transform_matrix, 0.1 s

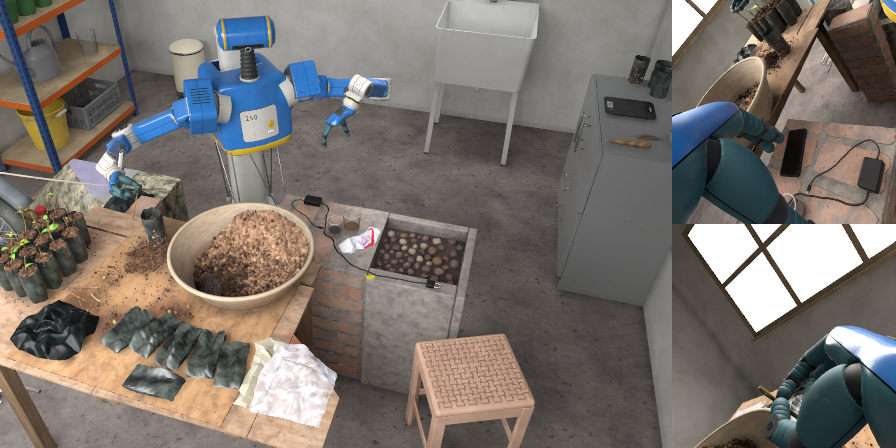R 449 -562 967, 76 64 -16, 65 -74 14, 0, tips 18 38 106, 19 52 108, 7 45 63. L 400 203 936, 0 0 -100, -17 98 0, 96, tips 15 12 123, 21 -106 124, 4 -106 125. Base. Camera 2153 -732 2137, -68 36 -63, 47 88 0
right matrix: 0.031 0.655 0.755 0.449 0.211 -0.743 0.635 -0.562 0.977 0.140 -0.161 0.967; gripper: 0.000; thumb: 0.018 0.038 0.106; index: 0.019 0.052 0.108; middle: 0.007 0.045 0.063
left matrix: -0.985 -0.173 -0.002 0.400 -0.173 0.985 0.002 0.203 0.002 0.002 -1.000 0.936; gripper: 0.096; thumb: 0.015 0.012 0.123; index: 0.021 -0.106 0.124; middle: 0.004 -0.106 0.125
base: 0.000 0.000 0.000

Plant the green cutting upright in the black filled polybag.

right matrix: 0.019 0.584 0.811 0.428 0.085 -0.809 0.581 -0.547 0.996 0.058 -0.065 0.968; thumb: 0.018 0.042 0.104; index: 0.020 0.047 0.105
left matrix: -0.985 -0.174 -0.001 0.400 -0.174 0.985 0.001 0.203 0.001 0.002 -1.000 0.936
